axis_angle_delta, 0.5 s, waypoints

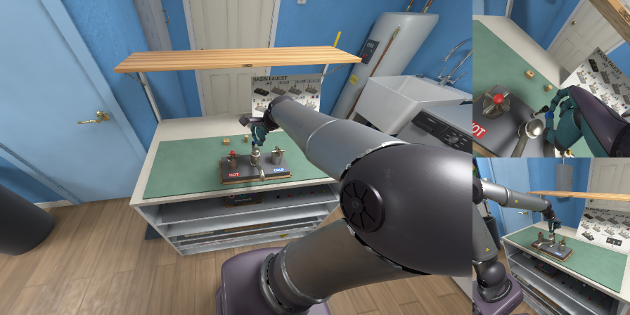R 513 -9 151, 0 0 -100, 100 9 0, 5, tips 18 32 107, 21 59 109, 7 45 63, -10 42 56, -22 42 51. Base. Head -7 46. Camera 21 143 580, 69 -9 -72, -13 -99 0

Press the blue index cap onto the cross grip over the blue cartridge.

position: -2.2 -9.4 -1.2; rotation: -0.23 0.01 -0.97 1.9; gripper: 0.0; thumb: 0.1 1.5 -0.8; index: 0.1 -1.6 -1.0; middle: 0.0 0.0 0.0; ring: 0.0 0.0 0.0; little: 0.1 0.0 0.0
base: 0.0 0.0 0.0
